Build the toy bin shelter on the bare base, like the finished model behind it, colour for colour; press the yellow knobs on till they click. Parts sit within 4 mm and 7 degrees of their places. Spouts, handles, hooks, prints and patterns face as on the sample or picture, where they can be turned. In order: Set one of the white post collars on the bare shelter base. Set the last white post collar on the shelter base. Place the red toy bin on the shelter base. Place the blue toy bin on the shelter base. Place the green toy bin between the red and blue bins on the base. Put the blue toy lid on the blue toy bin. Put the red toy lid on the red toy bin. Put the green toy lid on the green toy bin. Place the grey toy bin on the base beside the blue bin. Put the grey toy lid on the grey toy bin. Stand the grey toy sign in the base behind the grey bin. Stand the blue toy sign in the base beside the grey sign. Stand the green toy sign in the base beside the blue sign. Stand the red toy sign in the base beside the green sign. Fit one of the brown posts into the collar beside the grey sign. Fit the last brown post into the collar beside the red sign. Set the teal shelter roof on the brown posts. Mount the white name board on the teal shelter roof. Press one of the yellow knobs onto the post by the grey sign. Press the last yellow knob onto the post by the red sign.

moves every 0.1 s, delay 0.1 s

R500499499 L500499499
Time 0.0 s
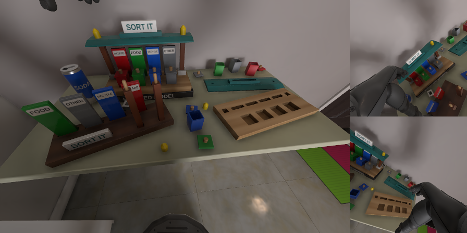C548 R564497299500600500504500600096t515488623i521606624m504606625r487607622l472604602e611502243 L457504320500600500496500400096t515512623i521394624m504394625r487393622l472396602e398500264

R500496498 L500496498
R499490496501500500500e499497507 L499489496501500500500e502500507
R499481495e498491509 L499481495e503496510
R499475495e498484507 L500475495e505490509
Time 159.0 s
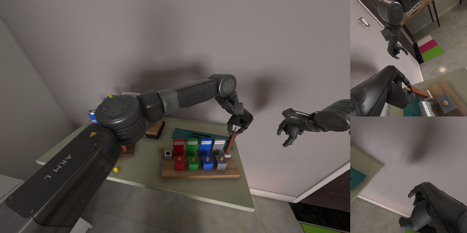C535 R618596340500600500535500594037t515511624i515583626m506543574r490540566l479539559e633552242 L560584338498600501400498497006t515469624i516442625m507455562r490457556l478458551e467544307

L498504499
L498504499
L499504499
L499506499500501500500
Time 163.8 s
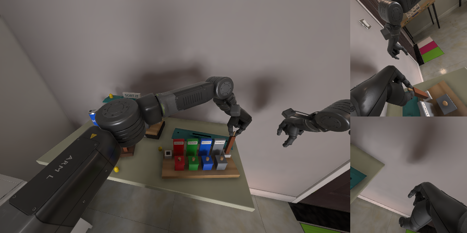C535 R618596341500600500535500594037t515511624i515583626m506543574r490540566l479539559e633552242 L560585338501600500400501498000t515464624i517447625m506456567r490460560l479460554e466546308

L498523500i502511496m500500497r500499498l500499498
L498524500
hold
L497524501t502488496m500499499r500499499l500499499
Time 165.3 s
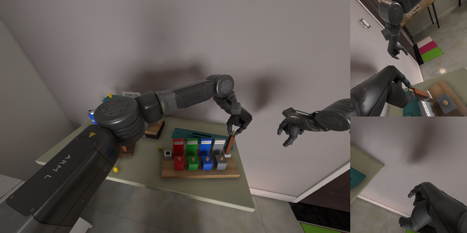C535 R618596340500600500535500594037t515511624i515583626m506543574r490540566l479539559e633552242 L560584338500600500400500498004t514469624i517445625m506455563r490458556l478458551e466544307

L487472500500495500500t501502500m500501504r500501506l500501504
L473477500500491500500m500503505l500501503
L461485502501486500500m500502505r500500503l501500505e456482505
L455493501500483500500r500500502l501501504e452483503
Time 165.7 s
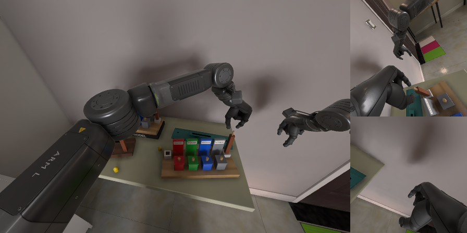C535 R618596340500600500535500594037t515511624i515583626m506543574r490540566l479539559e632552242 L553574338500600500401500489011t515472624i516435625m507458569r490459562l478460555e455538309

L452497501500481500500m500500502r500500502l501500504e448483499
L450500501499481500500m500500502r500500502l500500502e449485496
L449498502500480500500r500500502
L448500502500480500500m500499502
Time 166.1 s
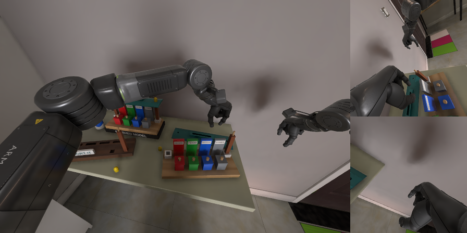C535 R618596340500600500535500594037t515511624i515583626m506543574r490540566l479539559e633552242 L534573340500600500407500464011t515472624i516435625m507458572r490460565l479461559e434531308

L448499502500480500500
L449499502499481500500e460487485
L449499502499481500500e463487483
L450498502500481500500e464492483
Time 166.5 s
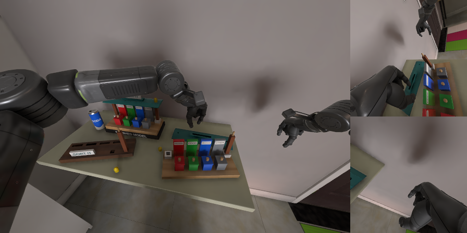C535 R618597340500600500535500594037t515511624i515583626m506543574r490540566l479539559e633552242 L516574341500600500418500442011t515472624i516435625m507457574r490460565l479461559e421528304

L449498502500480501500e465494482
L449499502500480501500e467495481
L449501502500480501500e467497480
L449501502500481500500e470499480
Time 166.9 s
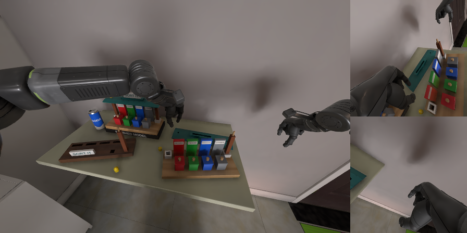C535 R618596340500600500535500594037t515511624i515583626m506543574r490540566l479539559e633552242 L494573343500600500440500420011t515472624i516435625m507457574r490460565l479461559e402525294

L449502502500481500500
L448503502500480500500
L449504501500481501500
L449504502500481501500e476504480
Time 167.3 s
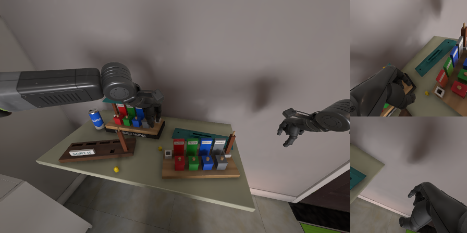C535 R618596340500600500535500594037t515511624i515583626m506543574r490540566l479539559e633552242 L473574344501600501464501407011t515472624i516435625m507457574r490460565l479461559e390526286

L449504502500480501500e477504479
L449505502499480500500e479506480
L448507502499480500500e479509480
L450508502500481500500
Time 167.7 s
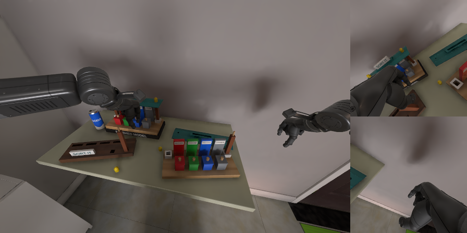C535 R618596340500600500535500594037t515511624i515583626m506543574r490540566l479539559e633552242 L453577345501600500491500400011t515472624i516435625m507457574r490460565l479461559e381529278

L458511501500484501500
L469512501500488501500
L484508500
L494503500500498500500
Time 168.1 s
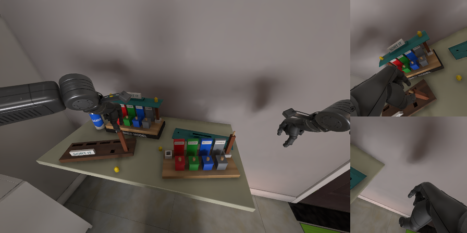C535 R619596340500600500535500594037t515511624i515583626m506543574r490540566l479539559e634552242 L438581346500600500511500401011t515472624i516435625m507457574r490460565l479461560e377533274

hold
hold
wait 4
L500500500
hold
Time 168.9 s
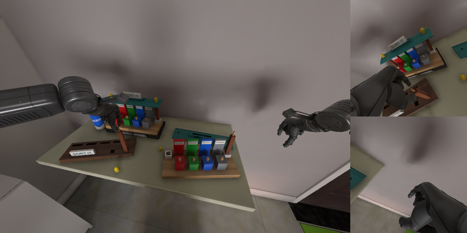C535 R618596340500600500535500594037t515511624i515583626m506543574r490540566l479539559e634552242 L438582346500600500512500401011t515472624i516435625m507457574r490460565l479461560e377533274

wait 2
Lt500504500i499496500
L499501499
L499507499
L499513499
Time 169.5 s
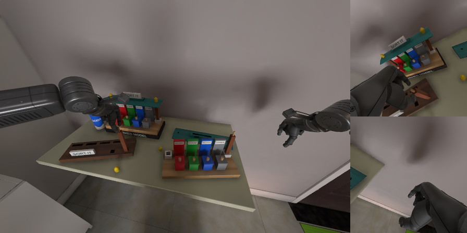C535 R618596340500600500535500594037t515511624i515583626m506543574r490540566l479539559e634552242 L438582347500600500512500401015t515475624i515432625m507457574r490460565l479461559e377533274

L500515499t500501500i500499500
L500513499
L499508499
hold
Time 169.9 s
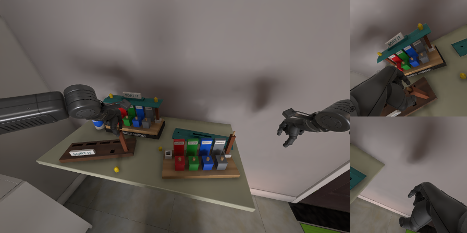C535 R618596340500600500535500594037t515511624i515583626m506543574r490540566l479539559e634552242 L438588346500600500512500401018t515476624i515430625m507457574r490460565l479461560e376536275

hold
hold
L500500499t500494500i500505500
Lt500489500i501510500
L500500500500501500500t500496500i500505500
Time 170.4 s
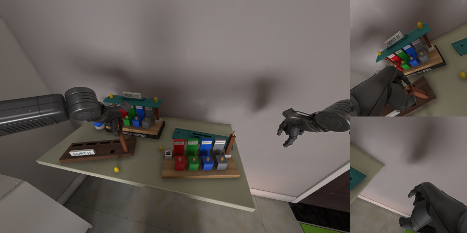C535 R618596340500600500535500594037t515511624i515583626m506543574r490540566l479539559e634552242 L438589347500600500512500401013t515473624i515433625m507457574r490460565l479461559e376536275

L499500500t501495499i501505499m500499499r500500499l500500499
Lt501491497i501509497m500500497r500500497l500500497
L499499499t501488497i501511497m500500497l501500497
Lm500500497r500500497
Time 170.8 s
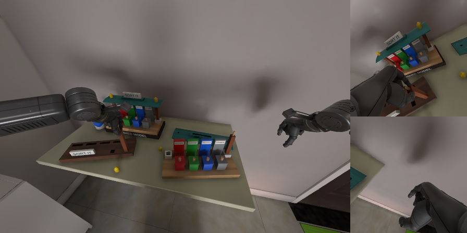C535 R618596340500600500535500594037t515511624i515583626m506543574r490540566l479539559e634552242 L438589347500600500511500401004t515467624i516439625m507457572r491460563l479461558e376536275

L499497499m500500497r499500497l501499498
L499487499m500500497l500500498e501491497
L500475499m500500497r500500497l500500498e503489498
L506466498m500500497l500500498e506485500
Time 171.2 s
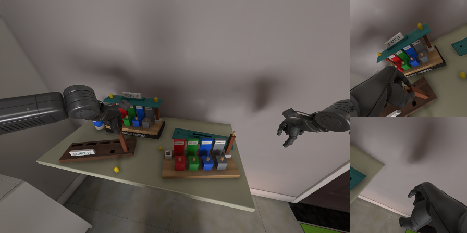C535 R618596340500600500535500594037t515511624i515583626m506543574r490540566l479539559e634552242 L438586347500600500511500401004t515467624i515439625m507456568r490460560l479460555e376535274

L515467497m500500497r500499497l500499498e510484505
L532476495500502500500e518480513
L546488492500503500500m500499497l500499498
L555496491500504500500
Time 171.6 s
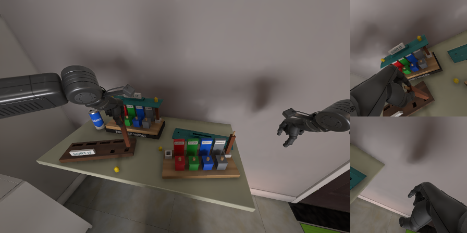C535 R618596340500600500535500594037t515511624i515583626m506543574r490540566l479539559e634552242 L449575345500600500509500400004t515467624i515439625m507456564r490459557l478459552e383526279

L555498491500503500500r500499499l500499499
L555498491500503500500e538483525
L554498490500503500500e540483523
L554501490500503500500r499499499e541486522
